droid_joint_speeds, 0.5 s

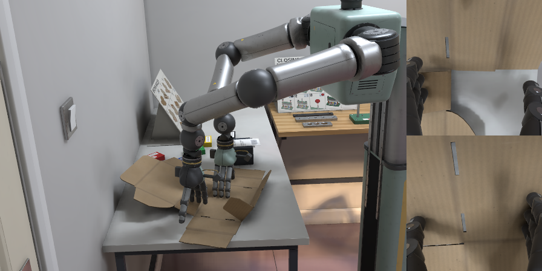R joints 75 28 -108 100 -67 -18 95, 441 -117 817, 0 0 -100, 41 91 1, 126, tips 0 -75 145, 23 74 147, 0 74 146, -23 73 147. L joints 83 15 -111 73 -65 -6 34, 588 99 854, 9 3 -100, 43 90 6, 126, tips 0 76 145, 23 -73 147, 0 -74 147, -23 -72 147. Torso joints 819. Base. Camera 657 1471 1598, -8 -94 -34, -99 11 -6

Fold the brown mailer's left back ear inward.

[0.00, 0.00, 0.00, 0.00, 0.00, 0.00, 0.00, 0.07, 0.000, 0.000, 0.000, 0.000, 0.000, 0.000, 0.000, 0.000, 0.000, 0.000, 0.000, 0.000, 0.05, 0.20, 0.01, 0.15, -0.02, -0.02, -0.05, 0.00, 0.000, 0.000, 0.000, 0.000, 0.000, 0.000, 0.000, 0.000, 0.000, 0.000, -0.004, -0.001, 0.000, 0.000, 0.000, 0.000]
